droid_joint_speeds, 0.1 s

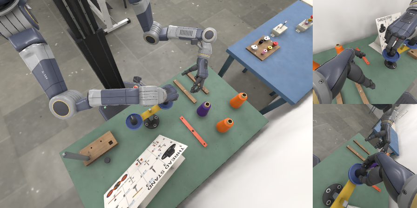R joints 3 53 -64 66 72 -68 -48, 460 117 212, 1 0 -100, -10 99 0, 27, tips 16 25 125, 24 68 126, 6 67 126, -10 40 66, -22 39 60. L joints 53 21 -21 81 58 -93 -28, 455 275 202, -16 -59 -79, -96 26 0, 96, tips 15 11 124, 24 -103 125, 6 -104 125, -10 -40 66, -22 -39 60. Torso joints 691. Base. Camera 699 -112 900, -33 23 -92, 61 79 -1

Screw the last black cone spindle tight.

[-0.01, 0.00, 0.00, -0.02, 0.00, 0.00, 0.00, 0.91, 0.007, 0.080, -0.036, -0.005, -0.040, -0.016, -0.005, -0.040, -0.017, 0.000, 0.000, -0.010, 0.000, 0.000, -0.010, 0.00, 0.01, 0.00, -0.02, 0.00, 0.00, 0.00, 0.00, 0.000, 0.000, 0.000, 0.000, 0.000, 0.000, 0.000, 0.000, 0.000, 0.000, 0.000, 0.000, 0.000, 0.000, 0.000, 0.000, 0.000, 0.000, 0.00]
